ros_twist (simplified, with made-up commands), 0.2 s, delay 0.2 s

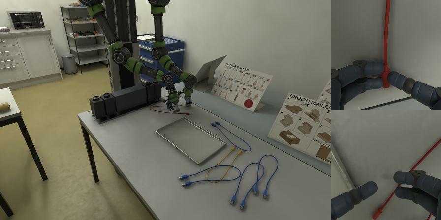R 434 166 763, -6 6 -100, -100 -5 6, 22, tips 0 -20 129, 12 19 130, -12 19 130. L 341 356 726, 7 4 -100, -95 31 -5, 4, tips 0 10 128, 12 -11 131, -12 -10 131. Base. Camera 1433 -453 1479, -75 42 -51, 47 88 3

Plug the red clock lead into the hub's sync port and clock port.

right_twist: {linear: {x: 0.000, y: 0.000, z: 0.000}, angular: {x: 0.00, y: 0.00, z: 0.00}}
right_gripper: {position: 0.022}
right_thumb: {thumb_x: 0.000, thumb_y: 0.000, thumb_z: 0.000}
right_index: {index_x: 0.000, index_y: 0.000, index_z: 0.000}
right_middle: {middle_x: 0.000, middle_y: 0.000, middle_z: 0.000}
left_twist: {linear: {x: 0.001, y: 0.002, z: 0.000}, angular: {x: -0.02, y: 0.00, z: -0.01}}
left_gripper: {position: 0.000}
left_thumb: {thumb_x: 0.000, thumb_y: 0.000, thumb_z: 0.000}
left_index: {index_x: 0.000, index_y: 0.000, index_z: 0.000}
left_middle: {middle_x: 0.000, middle_y: 0.000, middle_z: 0.000}
cmd_vel: {linear: {x: 0.000, y: 0.000}, angular: {z: 0.00}}
